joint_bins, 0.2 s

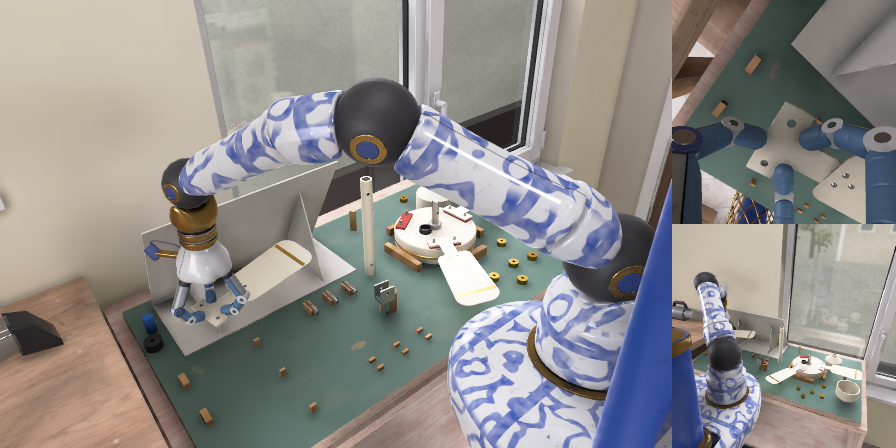R joints -52 51 -24 71 22 59 104, 521 370 162, 4 4 -100, 20 -98 -3, 31, tips 0 -25 132, 20 12 132, -20 12 132. Torso joints 568. Base. Camera -174 554 733, 72 -47 -52, -58 -81 -8

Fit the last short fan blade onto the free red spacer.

128 105 124 149 117 130 110 30 128 128 128 128 128 128 128 128 128 128 128 128 128
